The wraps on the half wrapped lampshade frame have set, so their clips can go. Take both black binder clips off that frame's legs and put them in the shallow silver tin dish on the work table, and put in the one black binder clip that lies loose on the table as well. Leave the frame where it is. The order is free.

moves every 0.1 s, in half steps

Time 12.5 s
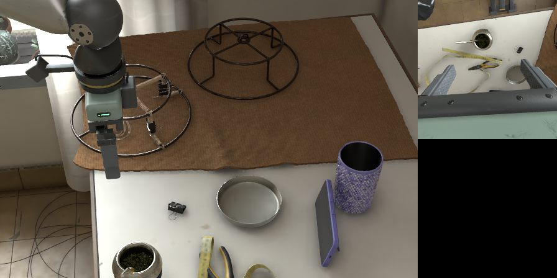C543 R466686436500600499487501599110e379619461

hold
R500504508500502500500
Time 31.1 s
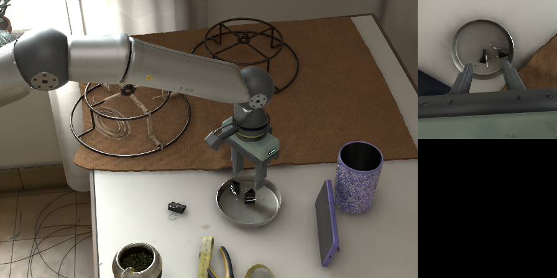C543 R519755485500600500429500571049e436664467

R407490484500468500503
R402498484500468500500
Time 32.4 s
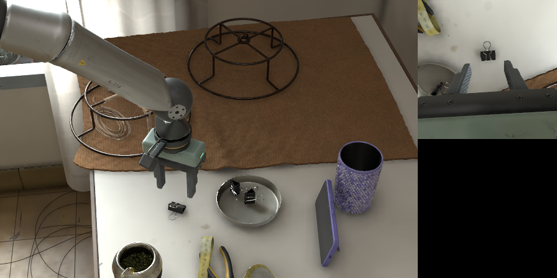C543 R486758480500600499407500537055e419642459

R499530497500498500500
R496544499e519520491
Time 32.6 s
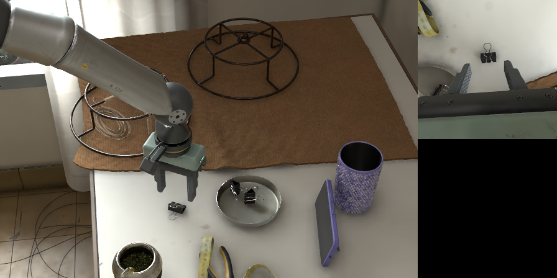C543 R486760479500600499407500537055e420643459

R498550499e523524493
R499546497e521522498
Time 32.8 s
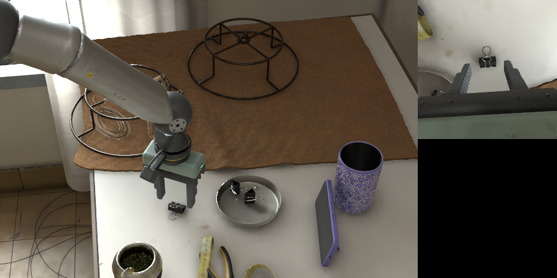C543 R485767479500600499407500536055e423646458

R500536500e516518501
R501520498e508510500
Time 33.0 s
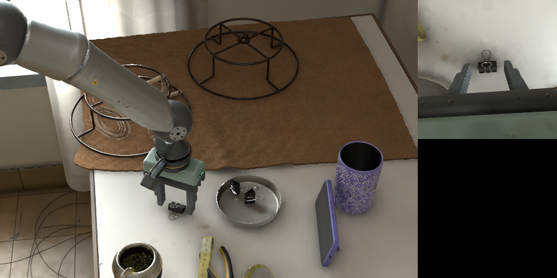C543 R485771479500600499407500536055e425648458

Re502502501
hold
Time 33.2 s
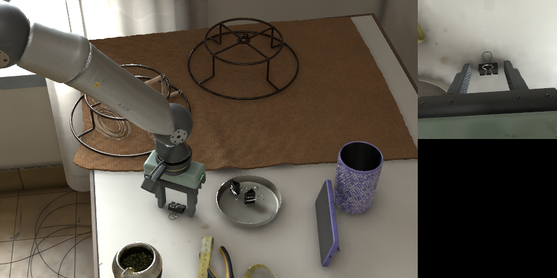C543 R485771479500600499407500536055e425648458

R499500502500500500460
R499500502500500500460
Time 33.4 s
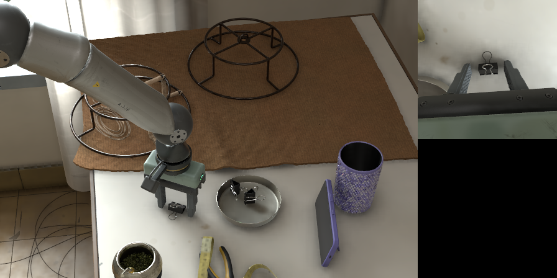C543 R485771479500600499407500536050e425648458

R500500500500500500460
R500500500500500500490
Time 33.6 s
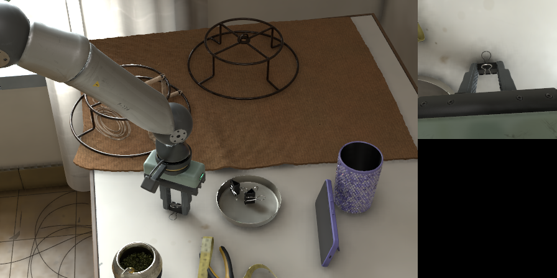C543 R485771479500600499407500536031e425648459

R500500500500500500490
R500500500500500500490
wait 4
R500486500
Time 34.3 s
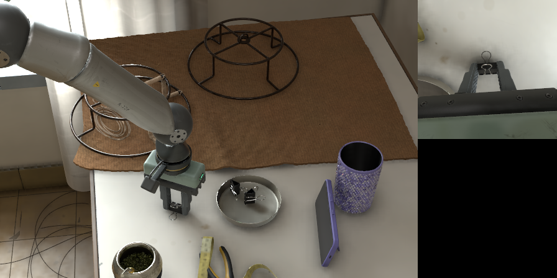C543 R485771479500600499407500536031e425648459

R502470501
R509448499
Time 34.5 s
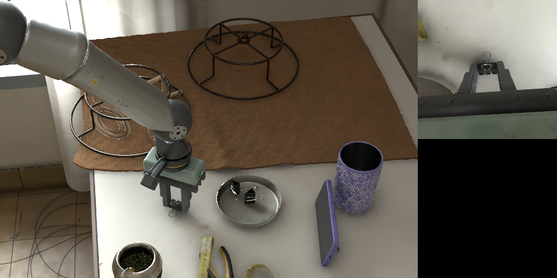C543 R485768479500600499407500536031e424647458

R524432497
R552436495
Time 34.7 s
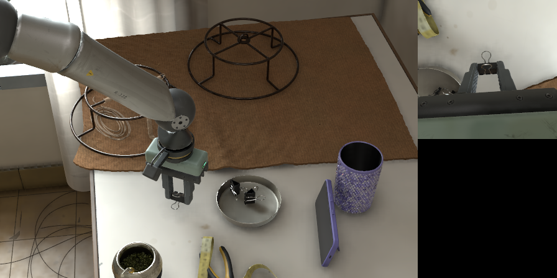C543 R488761479500600499407500536031e421644458

R577456494
R594480493
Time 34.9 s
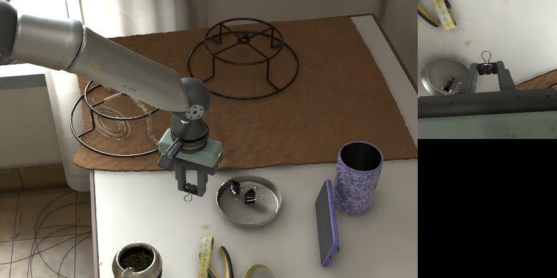C543 R493756478500600499407500536031e424647458

R599496493
R594508493
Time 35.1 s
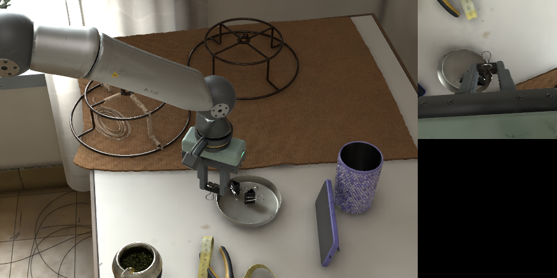C543 R507755477499600499407500536031e430654458

R582514492501500498500
R556520496
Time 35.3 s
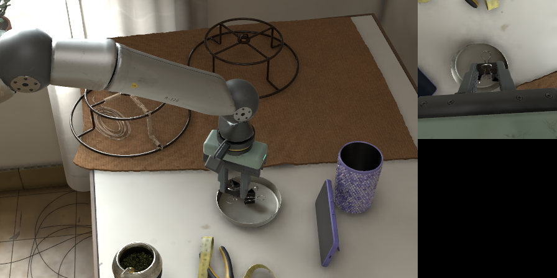C543 R516756476499600499407500537031e435662459

R530522499
R511512499
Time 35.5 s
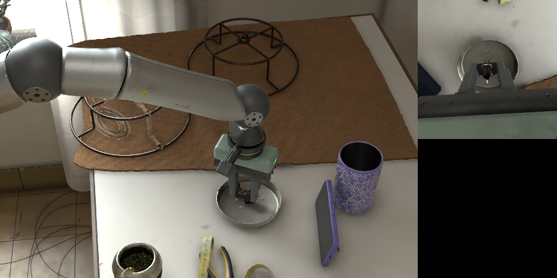C543 R520759476500600499407500536031e437666459

R503504499
hold
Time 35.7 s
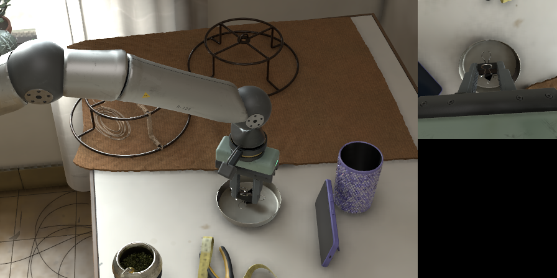C543 R520759476500600499407500536031e438667459

hold
R500510500
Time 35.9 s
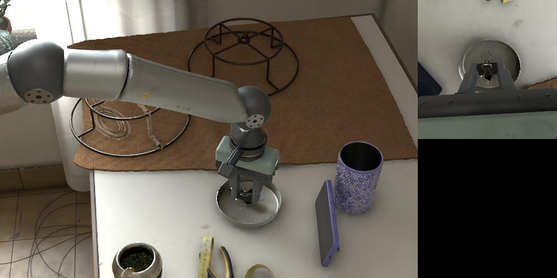C543 R520759476500600499407500537031e438667459

R500524500
R501538498
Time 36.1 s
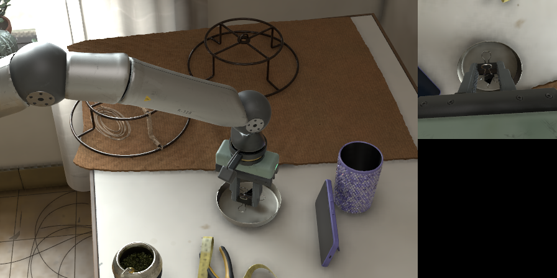C543 R520763476500600499407500537031e438668459

R499542497
R498538499
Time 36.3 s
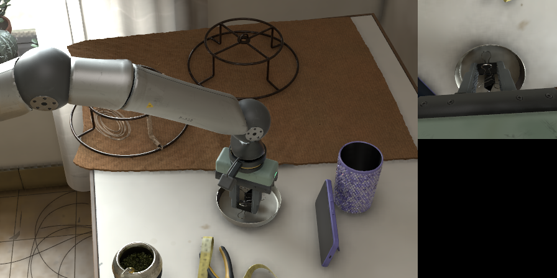C543 R520768476500600499407500536031e439670459

R500528500500500500511
R500516500
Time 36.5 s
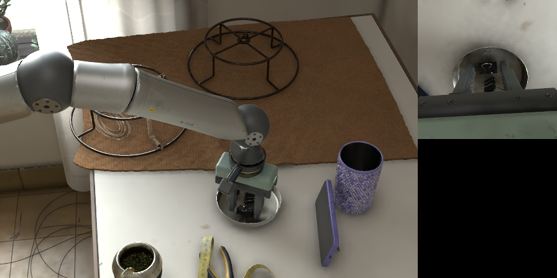C543 R520770476500600499407500537042e440672459

hold
hold
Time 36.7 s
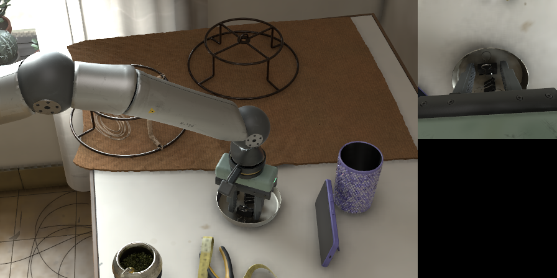C543 R520770476500600499407500536042e440672459

R500486500
R500472500
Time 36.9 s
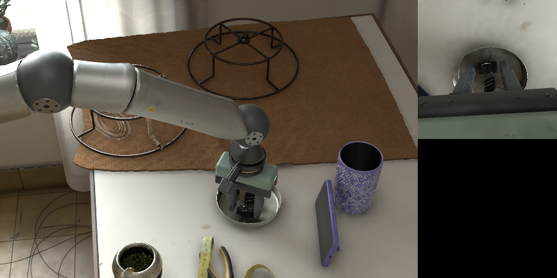C543 R520769476500600499407500536042e440671459

R500448500500500500503
R500428500500500500533
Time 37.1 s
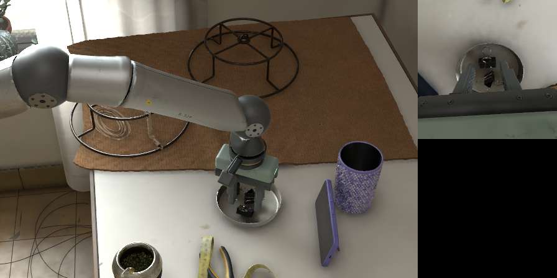C543 R520762476500600499407500536042e439669459

R500410500
R500406500500500500540
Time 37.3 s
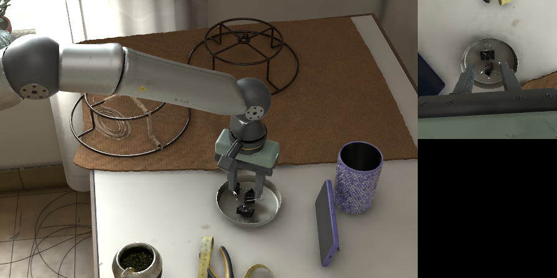C543 R520754476500600499407500536042e436664459

R499410502500498500540
R499420502500498500540
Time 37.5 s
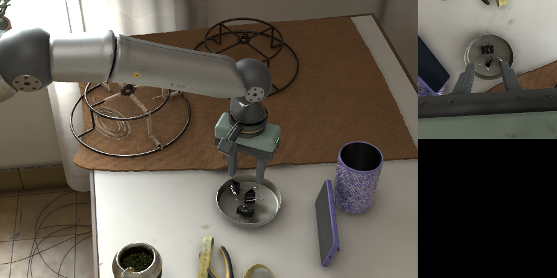C543 R520742476500600499407501536059e434661460

R500442500500500500540
R500464500500500500535
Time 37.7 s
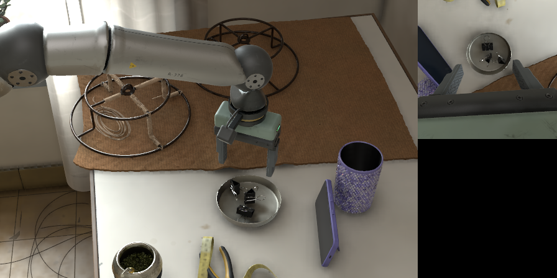C543 R520736476501600499407501536098e433658460

R500484500
hold
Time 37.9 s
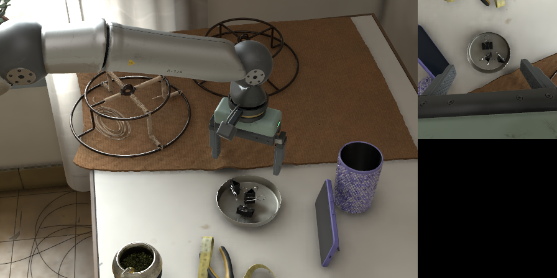C543 R520735476501600499407501536110e432658460

hold
hold
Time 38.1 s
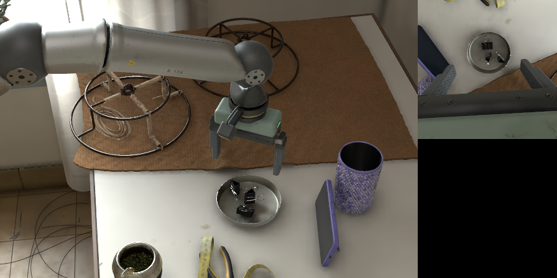C543 R520735476500600499407501536110e432658460

hold
hold
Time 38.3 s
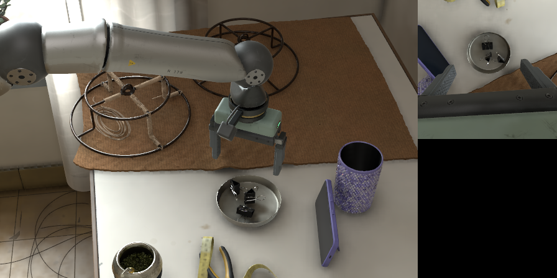C543 R520735476500600499407501536110e432658460

hold
hold
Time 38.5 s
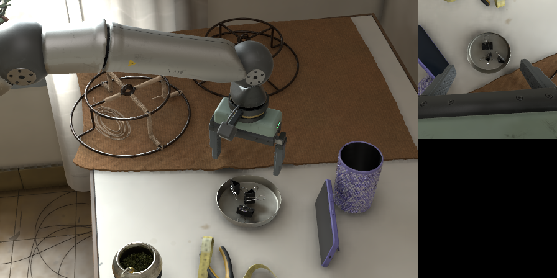C543 R520735476500600499407501536110e432658460

done
